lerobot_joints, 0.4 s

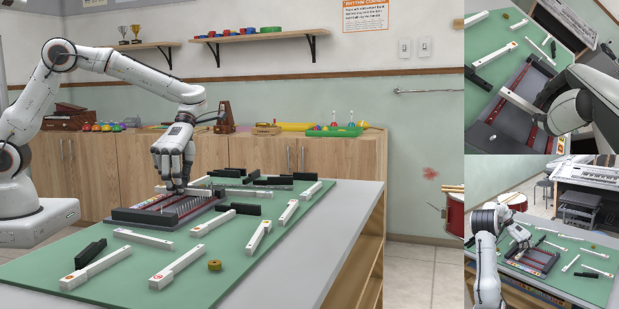R joints -19 26 90 -65 106 98, 596 42 70, 0 -3 -100, -25 -97 3, 7, tips 22 52 176, 33 81 178, 9 81 178, -14 60 80, -31 60 72. Torso joints 385. Base. Camera 999 -1211 387, -19 97 -17, 98 18 -4
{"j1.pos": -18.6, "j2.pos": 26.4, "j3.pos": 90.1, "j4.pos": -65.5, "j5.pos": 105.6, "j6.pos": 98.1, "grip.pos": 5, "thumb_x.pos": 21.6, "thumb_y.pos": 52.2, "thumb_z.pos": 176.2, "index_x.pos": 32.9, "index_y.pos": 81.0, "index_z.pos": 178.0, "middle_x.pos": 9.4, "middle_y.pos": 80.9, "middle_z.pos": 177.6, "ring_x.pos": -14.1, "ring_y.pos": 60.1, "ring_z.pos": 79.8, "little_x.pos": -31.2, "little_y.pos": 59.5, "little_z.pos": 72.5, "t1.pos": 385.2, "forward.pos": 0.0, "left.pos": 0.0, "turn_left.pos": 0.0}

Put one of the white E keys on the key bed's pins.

{"j1.pos": -18.6, "j2.pos": 26.8, "j3.pos": 91.0, "j4.pos": -64.8, "j5.pos": 104.0, "j6.pos": 99.6, "grip.pos": 0, "thumb_x.pos": 22.7, "thumb_y.pos": 70.2, "thumb_z.pos": 170.2, "index_x.pos": 31.7, "index_y.pos": 72.2, "index_z.pos": 174.3, "middle_x.pos": 8.1, "middle_y.pos": 71.5, "middle_z.pos": 173.5, "ring_x.pos": -14.2, "ring_y.pos": 60.4, "ring_z.pos": 79.4, "little_x.pos": -30.7, "little_y.pos": 59.5, "little_z.pos": 72.5, "t1.pos": 385.3, "forward.pos": 0.0, "left.pos": 0.0, "turn_left.pos": 0.0}
